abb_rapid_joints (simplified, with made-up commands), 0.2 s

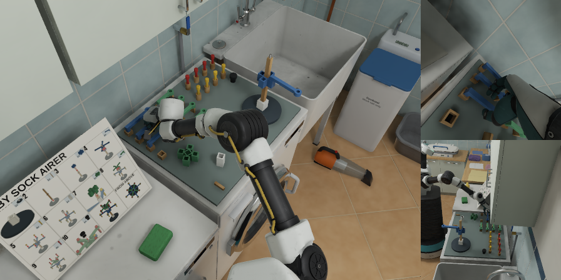R joints -42 142 78 108 -17 38, 626 -538 918, -4 -17 -99, 97 -25 0, 31, tips 15 24 124, 24 70 125, 6 69 125, -10 40 66, -21 39 59. Torso joints 231. Base. Camera 126 128 1901, 25 -56 -79, -92 -40 0
MoveAbsJ [-42.0,142.4,78.1,108.1,-17.0,37.7], v10, fine, tool0;
g_MoveTo 30.6;
Set_thumb [15.3,23.9,124.3];
Set_index [23.9,69.8,125.1];
Set_middle [6.3,69.3,125.3];
Set_ring [-9.8,40.3,65.9];
Set_little [-21.5,38.8,59.5];
Set_torso [231.5];
Set_base [0.0,0.0,0.0];

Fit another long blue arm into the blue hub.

MoveAbsJ [-43.3,141.6,78.4,103.8,-15.6,41.7], v100, fine, tool0;
Set_thumb [15.4,23.4,124.4];
Set_index [23.8,70.7,125.5];
Set_middle [6.3,70.0,125.3];
Set_ring [-9.8,40.2,66.0];
Set_little [-21.1,38.9,58.9];
